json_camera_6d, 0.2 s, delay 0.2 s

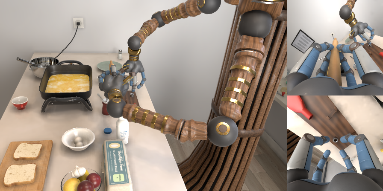R -71 -59 1643, -7 87 49, -18 -49 85, 56, tips 0 -38 179, 37 0 179, 0 37 179, -38 0 179. L -153 -110 1282, -16 -56 81, 98 -2 18, 21, tips 0 21 178, 20 0 179, 0 -20 179, -20 0 178. Base. Camera 844, 8 -87 -49
{"right": {"position": [-0.071, -0.059, 1.643], "rotation": [-0.982, 0.027, -0.189, -0.177, -0.492, 0.852], "gripper": 0.056, "thumb": [0.000, -0.038, 0.179], "index": [0.037, 0.000, 0.179], "middle": [0.000, 0.037, 0.179], "ring": [-0.038, 0.000, 0.179]}, "left": {"position": [-0.153, -0.110, 1.282], "rotation": [0.088, -0.825, -0.558, 0.984, -0.017, 0.179], "gripper": 0.021, "thumb": [0.000, 0.021, 0.178], "index": [0.020, 0.000, 0.179], "middle": [0.000, -0.020, 0.179], "ring": [-0.020, 0.000, 0.178]}, "base": [0.000, 0.000, 0.000]}

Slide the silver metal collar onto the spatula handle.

{"right": {"position": [-0.072, -0.056, 1.648], "rotation": [-0.985, 0.015, -0.174, -0.158, -0.494, 0.855], "gripper": 0.055, "thumb": [0.000, -0.038, 0.179], "index": [0.037, 0.000, 0.179], "middle": [0.001, 0.037, 0.179], "ring": [-0.038, 0.000, 0.178]}, "left": {"position": [-0.153, -0.109, 1.282], "rotation": [0.088, -0.825, -0.559, 0.984, -0.017, 0.179], "gripper": 0.007, "thumb": [0.000, 0.010, 0.172], "index": [0.003, -0.001, 0.169], "middle": [0.002, -0.003, 0.169], "ring": [-0.003, -0.002, 0.169]}, "base": [0.000, 0.000, 0.000]}
